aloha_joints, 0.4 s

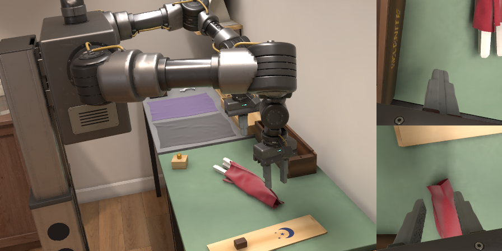R joints 94 32 -118 104 -64 -3 62, 497 -250 88, 0 0 -100, -99 -14 0, 40. L joints 95 4 -118 87 -63 6 80, 527 59 105, 1 0 -100, -100 6 -1, 0. Torso joints 786. Base. Camera 41 -1227 749, 20 89 -40, 96 -27 -10
[1.661, 0.069, -2.052, 1.513, -1.100, 0.111, 1.388, 0.00, 1.634, 0.558, -2.062, 1.809, -1.115, -0.056, 1.081, 0.36, 0.786, 0.000, 0.000, 0.000]

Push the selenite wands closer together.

[1.595, 0.040, -1.995, 1.634, -1.149, -0.004, 1.724, 0.50, 1.634, 0.559, -2.062, 1.809, -1.115, -0.057, 1.081, 0.36, 0.786, 0.000, 0.000, 0.000]
